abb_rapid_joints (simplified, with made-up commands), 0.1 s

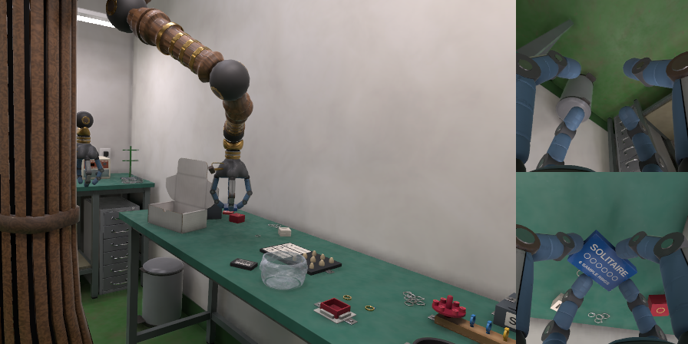R joints 106 65 -125 115 50 -73 0, 377 -510 957, 1 -1 -100, 92 40 0, 69, tips 0 -43 178, 34 2 178, 0 46 179, -32 1 177. L joints -82 -33 57 120 28 -99 3, 438 249 957, 0 0 -100, -85 53 0, 75, tips 0 47 179, 46 0 179, 0 -47 179, -47 0 179. Torso joints 618. Base. Camera -966 -1035 1270, 95 30 -12, 31 -95 6
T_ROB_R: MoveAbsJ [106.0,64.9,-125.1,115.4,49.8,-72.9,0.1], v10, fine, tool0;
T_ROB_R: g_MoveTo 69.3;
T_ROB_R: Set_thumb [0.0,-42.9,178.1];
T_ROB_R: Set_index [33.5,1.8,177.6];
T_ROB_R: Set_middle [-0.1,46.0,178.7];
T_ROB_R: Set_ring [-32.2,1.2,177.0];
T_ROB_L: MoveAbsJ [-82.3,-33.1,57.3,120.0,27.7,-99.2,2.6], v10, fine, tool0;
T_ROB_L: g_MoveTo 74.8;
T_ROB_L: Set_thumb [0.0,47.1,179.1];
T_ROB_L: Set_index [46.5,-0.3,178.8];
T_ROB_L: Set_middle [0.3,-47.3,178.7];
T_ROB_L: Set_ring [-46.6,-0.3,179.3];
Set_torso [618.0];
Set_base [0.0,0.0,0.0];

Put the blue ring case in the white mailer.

T_ROB_R: MoveAbsJ [101.6,71.3,-133.7,121.5,48.1,-67.2,12.1], v400, fine, tool0;
T_ROB_R: g_MoveTo 54.4;
T_ROB_R: Set_thumb [0.0,-34.6,175.2];
T_ROB_R: Set_index [28.4,2.9,175.4];
T_ROB_R: Set_middle [0.5,31.1,173.7];
T_ROB_R: Set_ring [-28.2,1.5,175.7];
T_ROB_L: MoveAbsJ [-82.4,-33.1,57.4,119.9,27.6,-99.2,2.6], v10, fine, tool0;
T_ROB_L: g_MoveTo 74.5;
T_ROB_L: Set_index [46.0,-0.3,179.0];
T_ROB_L: Set_middle [0.3,-47.4,179.1];
T_ROB_L: Set_ring [-46.7,-0.3,179.2];
Set_base [-0.1,0.0,0.0];
